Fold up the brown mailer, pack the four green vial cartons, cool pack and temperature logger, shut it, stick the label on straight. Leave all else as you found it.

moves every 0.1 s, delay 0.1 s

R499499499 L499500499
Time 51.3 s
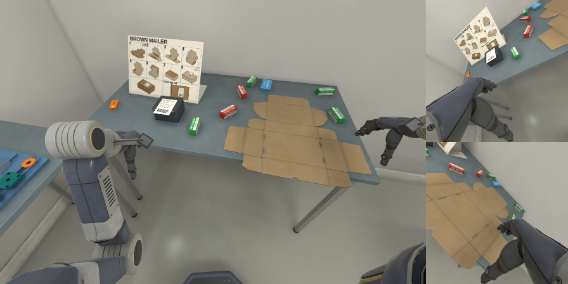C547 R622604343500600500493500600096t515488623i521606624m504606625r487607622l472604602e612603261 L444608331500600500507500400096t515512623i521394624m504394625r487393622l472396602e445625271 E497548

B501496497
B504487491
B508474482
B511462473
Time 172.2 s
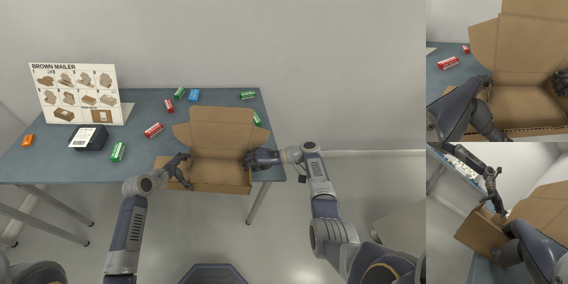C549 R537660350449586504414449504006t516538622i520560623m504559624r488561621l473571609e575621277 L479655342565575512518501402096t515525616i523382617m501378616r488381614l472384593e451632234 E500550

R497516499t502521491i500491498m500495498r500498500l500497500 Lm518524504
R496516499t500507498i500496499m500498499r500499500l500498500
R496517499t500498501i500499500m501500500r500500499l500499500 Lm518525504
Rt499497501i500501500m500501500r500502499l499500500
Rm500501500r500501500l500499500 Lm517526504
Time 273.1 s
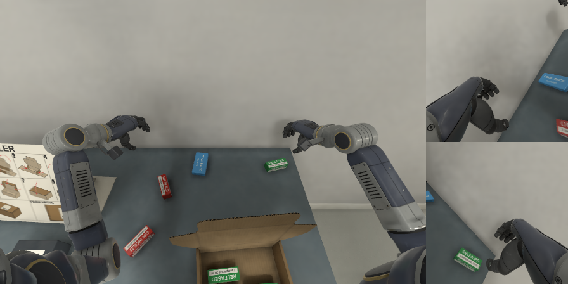C550 R570630358496599512471488595053t515513624i521580625m504581625r488581622l473583609e609606258 L438621355507595529448529419074t515497624i521409626m503408626r488409622l472407608e433627262 E500550

R489529501488500496500e499494522 L530511500501522506500
R493518500492500498500 L530512500501521506500
L530512501501521506500
L531512500501522506500
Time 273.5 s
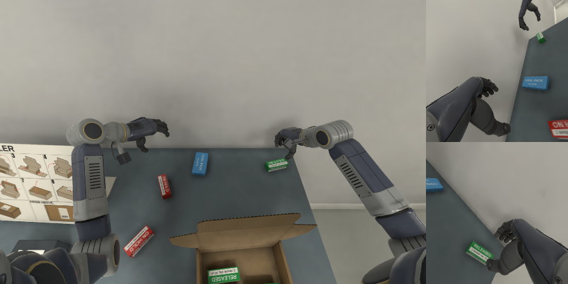C550 R568638358500600500471500596052t515513624i521580625m504581625r488581622l473583609e609604264 L451627356507596528422523441078t515500624i521407625m503406626r488406622l473407608e432625265 E500550

L530512500501522506500
L530511501501522506500
R499499499 L530511501501522506500
L530512500501521506500
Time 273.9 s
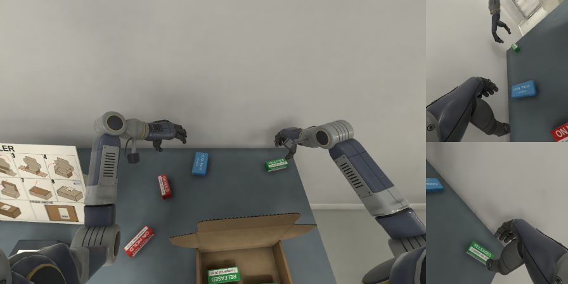C550 R568638358500600500471500596052t515513624i521580625m504581625r488581622l473583609e609604264 L465632357507596526405515471078t515500624i521407625m503406626r488406622l473407608e431622272 E500550

L530512500501521506500
L530511500501522506500
L530511501502522506500
L530512501502521506500
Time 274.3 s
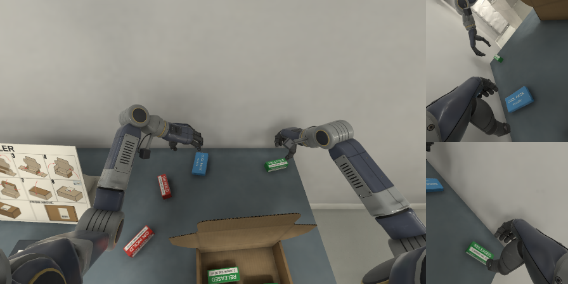C550 R568638358500600500471500596052t515513624i521580625m504581625r488581622l473583609e609604264 L476637357506597525400507500078t515500624i521407625m503406626r488406622l473407608e432619278 E500550

L528511500501520506500
L517506499500512503500
hold
hold
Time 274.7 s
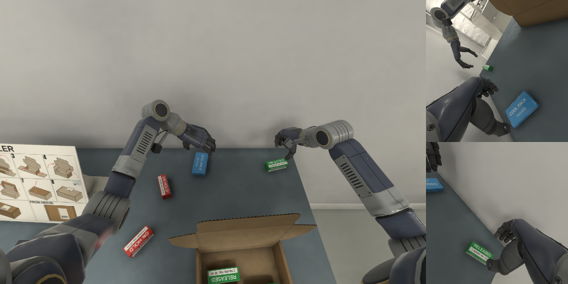C550 R568638358500600500471500596052t515513624i521580625m504581625r488581622l473583609e608604264 L486641358506597525403500523078t515500624i521407625m503406626r488406622l473407608e434614286 E500550

L498499499501500500500
hold
R500503500 L500503500500499500500
R502522501500502500500 L502521502500492500500
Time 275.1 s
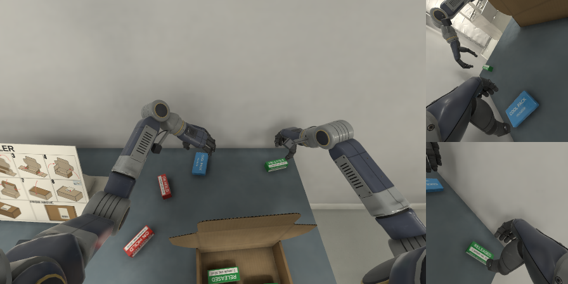C550 R568638358500600500471500596052t515513624i521580625m504581625r488581622l473583609e609604264 L486641358506597526403500523078t515500624i521407625m503406626r488406622l473407608e435614287 E500550

R503541502500504500500 L503540504500487500500
R502547501e487516492 L502546502500490500500
R501543500t500504500i500496500m500496500r500495500l500497500e489512493 L500543500t500495500i500504500m500504500r500504500l500505501
R500532499t500512500i500488500m500488500r500488500l500489500e491509496 L500533499t500487500i500512500m500512500r500511500l500512501
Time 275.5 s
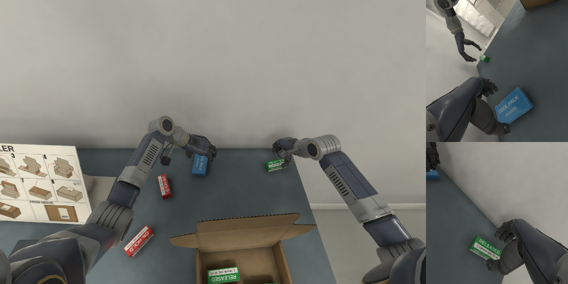C550 R569655359500600500475500597052t515513624i521580625m504581625r488581622l473583609e605610261 L487657360502597525400500509078t515500624i521407625m504406626r488406622l473407608e437618281 E500550

R499521498t500512500i500488500m500488500r500488500l500489500e494506498 L500521499t500487500i500512500r500511500l500512501
R499509499t500511500i500489500m500488500l500489500e497502499 L499509499t500489500i500511500m500511500r500511500
R499502499t500503500i500495500m500495500r500494499l500496500e499500501 L499502498t500496500i500501500m500501499l499501499
Ri500499499m500500499r500495499l500495500 Lt501490499i500504499m501501499
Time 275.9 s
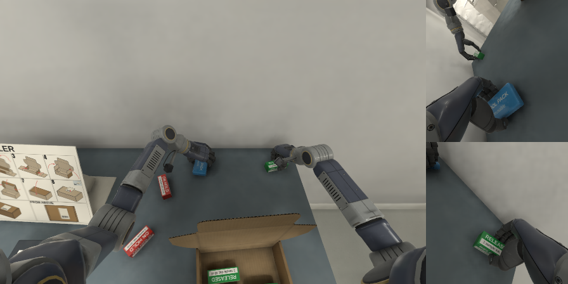C550 R569663359500600500475500597030t515523625i521568626m503568626r488568622l472569609e602613260 L487666360502597526400500509055t515489624i521419626m503419626r487420622l473420609e438620280 E500550

Rt501510498i500497499m501500499r500498499 Lt502482498i500506499m501502499l500499500
Rt501517495i500494498m501498499 Li500507499
R500496499t501518495i500492498m500496499 L500500499t501482498i500510500m500506500l500502500
R500478499i500490498m500494499l500498500 Lm500506499r500503499l500503500
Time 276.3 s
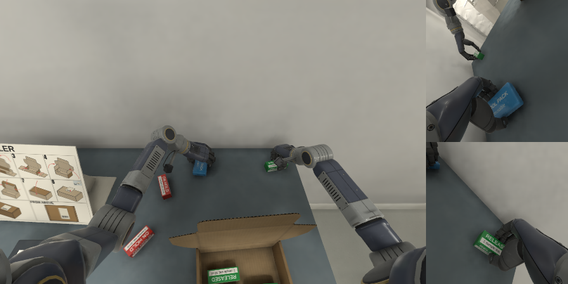C550 R569663359500600500475500597028t516525624i521569625m504569625r488568622l472566609e602613260 L487666359502597526400500509053t515487624i521419625m504418625r487419622l473420609e438620279 E500550

R501457499501500500500 Li499510499
R504447497506500501500t500516496e513490496 Lm500505499
R508446495511500503500l501498499e512493486 L499498499
R511446493513499503500 L499489499
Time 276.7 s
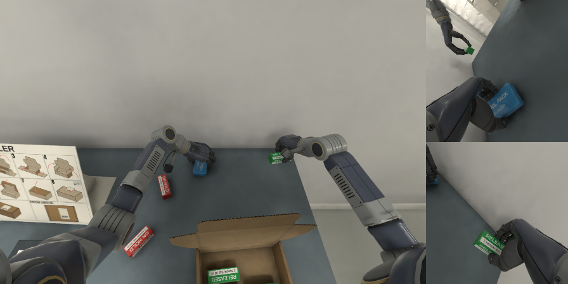C550 R570645358498600506475494597028t516525624i521568626m504568625r488568621l472565610e605610259 L487665359502597526400500509053t515487624i521419625m504419625r487419621l473422609e438620279 E500550

R511446493513498503500 L500479500
R510446494513499504500l500501500 L500473500
R509450494512499504500e507494488 L497473499500499499500
R505469496508499502500e506494493 L486475498500492497500
